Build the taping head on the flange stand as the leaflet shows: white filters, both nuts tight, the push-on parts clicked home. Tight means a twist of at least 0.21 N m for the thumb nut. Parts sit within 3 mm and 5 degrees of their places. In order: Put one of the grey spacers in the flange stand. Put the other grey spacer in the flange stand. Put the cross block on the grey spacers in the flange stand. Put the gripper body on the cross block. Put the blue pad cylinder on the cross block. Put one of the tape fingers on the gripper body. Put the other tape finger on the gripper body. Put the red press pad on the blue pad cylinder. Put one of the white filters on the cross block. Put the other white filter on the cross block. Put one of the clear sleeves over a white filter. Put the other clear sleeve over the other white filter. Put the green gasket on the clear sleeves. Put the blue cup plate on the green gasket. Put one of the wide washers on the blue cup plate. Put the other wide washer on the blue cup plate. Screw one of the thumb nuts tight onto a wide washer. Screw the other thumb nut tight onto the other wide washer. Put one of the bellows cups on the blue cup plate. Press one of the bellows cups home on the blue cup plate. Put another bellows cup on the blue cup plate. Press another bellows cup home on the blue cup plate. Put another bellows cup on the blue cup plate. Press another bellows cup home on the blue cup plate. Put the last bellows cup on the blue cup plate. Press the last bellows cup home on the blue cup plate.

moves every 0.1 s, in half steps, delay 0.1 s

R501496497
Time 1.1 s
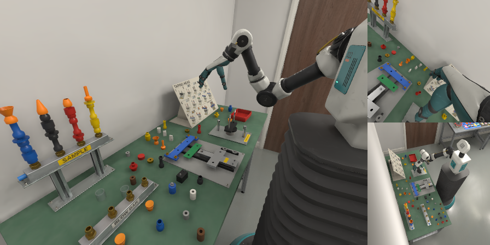C526 R530549444500600500408500540096t515488623i521606624m504606625r487607622l472604602e601561447

R501502497
R501516497e505518504
R501534497e505536504
R502552496e505552504
R501554497e505554504
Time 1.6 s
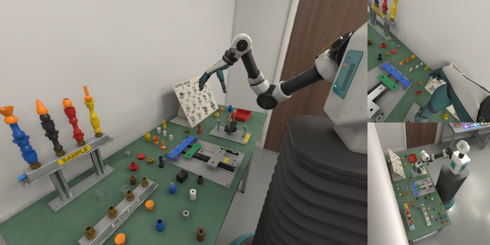C526 R530556444500600500408500540096t515488623i521606624m504606625r487607622l472604602e602567447

R500550496e505552504
R500542496e501546506
R501530497e494538510
Re493522511
hold
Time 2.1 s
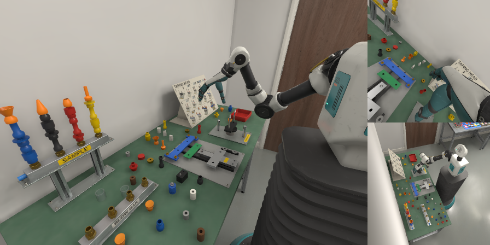C526 R530567444500600500408500540096t515488623i521606624m504606625r487607622l472604602e601579448

hold
hold
hold
hold
E494496
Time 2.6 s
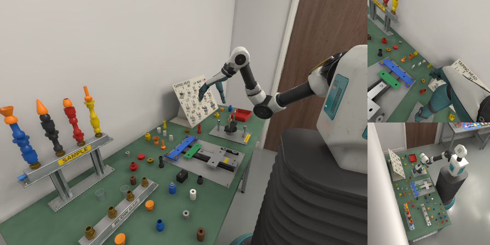C526 R530566444500600500408500540096t515488623i521606624m504606625r487607622l472604602e600578449

E474481
E446460
E424443
E423442
E444459
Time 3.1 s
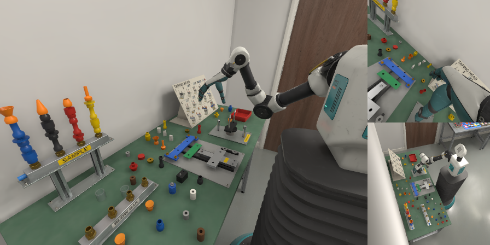C526 R530566444500600500408500540096t515488623i521606624m504606625r487607622l472604602e600578449

R501498496
hold
hold
hold
hold
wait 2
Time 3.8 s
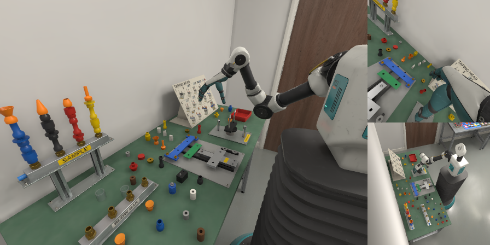C526 R530566444500600500408500540096t515488623i521606624m504606625r487607622l472604602e600578449

hold
R497496495499500502500
R493496492496500505500
R489498489495500506500
R486498486493500509500
R480496484490500513500
R476494481488500516500
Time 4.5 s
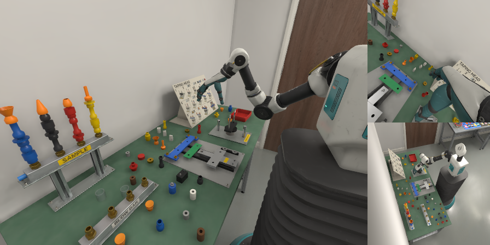C526 R526566442494600494408497540096t515488623i521606624m504606625r487607622l472604602e601579448

R475494477486502517500
R473494473482502519500
R470492471478502521500
R466488468474502523500
R463484466470502525500
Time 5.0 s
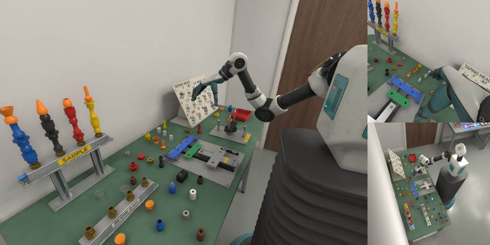C526 R518565435477595479410488543096t515488623i521606624m504606625r487607622l472604602e602582446

R464480464466502527500
R466476463463504527500
R466470463459504529500
R466466463455506531500
R468462467450506532500
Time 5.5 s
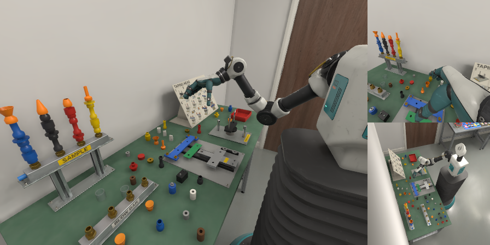C526 R508558426456575451415483551096t515488623i521606624m504606625r487607622l472604602e604585442

R472456471445506531500
R477452477441506530500
R481446485437508532500
R484444495432508531500
R489442504427508531500
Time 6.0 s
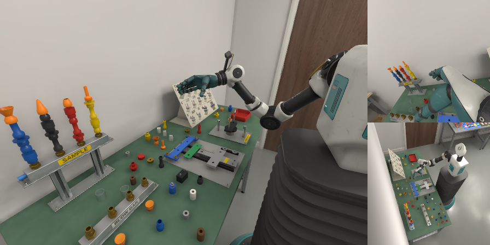C526 R502545421438528427423491563096t515488623i521606624m504606625r487607622l472604602e607590438

R495442516425510530500
R501444531422510531500
R505450545420510531500
R511458560417510531500
R517466575414512532500
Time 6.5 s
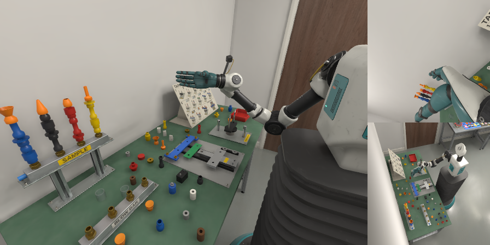C526 R502529431433462436427517566096t515488623i521606624m504606625r487607622l472604602e611594433

R523480587414514532500
R531496596413514533500
R538512607412516535500
R546528613412518535500e521518473
R552544615409520538500e520514475
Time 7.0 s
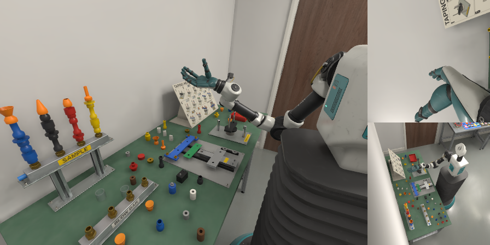C526 R510528459447416493426542552096t515488623i521606624m504606625r487607622l472604602e616599426

R551552609397514546500
R530544585386494558500
R497524549381474570500
R479510527382468578500
R485522526381476580500
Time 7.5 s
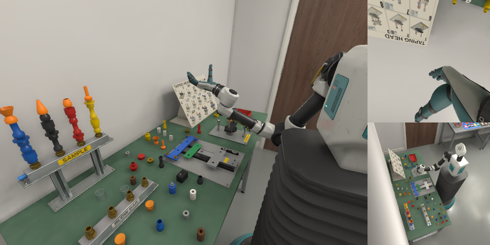C526 R516538481483431570404529505096t515488623i521606624m504606625r487607622l472604602e608601414

R499544530383490571500
R506562525393500558500
R503570515400504549500
R499574502409506538500
R491574488414508532500
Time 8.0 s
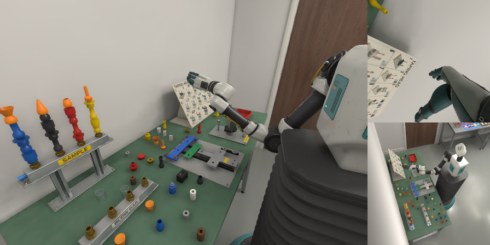C526 R517557488498511599403477501096t515488623i521606624m504606625r487607622l472604602e595599405

R485572473419508525500
R482566465423506523500
R479562458427504519500
R478554454432504515500
R473546453437504509500
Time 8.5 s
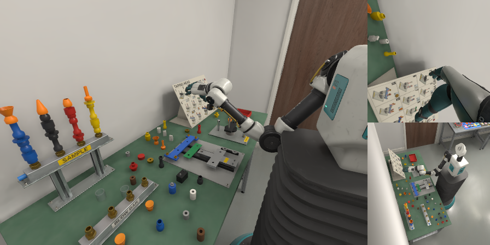C526 R512577479495569572409468525096t515488623i521606624m504606625r487607622l472604602e588595401

R472538455441502507500
R473530456446500503500
R478524457452500500500
R482516458456500498500
R485512458460500496500
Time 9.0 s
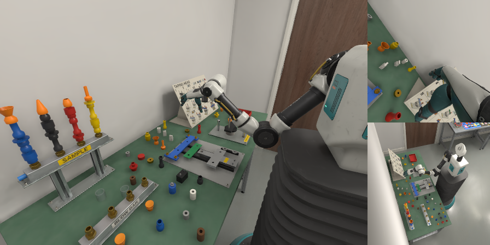C526 R505587467494594534410481538096t515488623i521606624m504606625r487607622l472604602e582591404

R488508460462498496500
R491504463468498495500
R493500467474498495500
R495500471478498495500
R497498475482500496500
